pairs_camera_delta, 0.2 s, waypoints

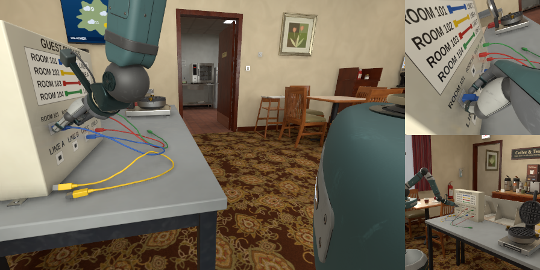R -333 -22 441, -85 53 -1, -14 -21 97, 5, tips 12 35 122, 15 66 125, 6 45 62. Base. Camera 1023, 0 -96 -28

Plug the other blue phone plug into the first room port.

position x=+5 y=-10 z=-3 grip=+11 thumb thumb_x=+2 thumb_y=-11 thumb_z=+1 index index_x=+0 index_y=+7 index_z=+0 middle middle_x=+0 middle_y=+0 middle_z=+4 | base forward=+0 left=+0 turn_left=+0.1
